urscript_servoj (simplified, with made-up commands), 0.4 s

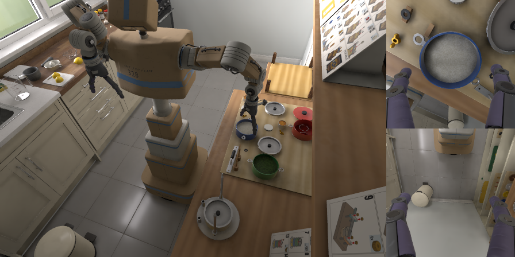R joints 153 -13 -124 72 -63 73 84, 345 -30 391, 0 0 -100, 0 100 0, 126, tips 0 -74 146, 0 74 147. L joints 130 39 101 127 42 4 -37, 71 562 87, 0 0 -100, 80 61 -1, 126, tips 0 75 146, 0 -74 147. Torso joints 575. Base. Camera 914 605 957, -62 -27 -74, -33 94 -7
right: servoj([2.6738, -0.2327, -2.1597, 1.2543, -1.1073, 1.2667, 1.4578])
right: rq_move(0)
right: set_thumb([0.000, -0.074, 0.146])
right: set_index([0.000, 0.074, 0.147])
left: servoj([2.2727, 0.6750, 1.7697, 2.2239, 0.7417, 0.0686, -0.6480])
left: rq_move(0)
left: set_thumb([0.000, 0.075, 0.146])
left: set_index([0.000, -0.074, 0.147])
set_torso([0.575])
set_base([0.000, 0.000, 0.0000])

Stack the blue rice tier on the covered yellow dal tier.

right: servoj([2.6730, -0.2302, -2.1575, 1.2573, -1.1081, 1.2638, 1.4585])
left: servoj([2.2009, 0.7721, 1.9165, 2.1793, 0.6788, -0.0387, -0.6468])
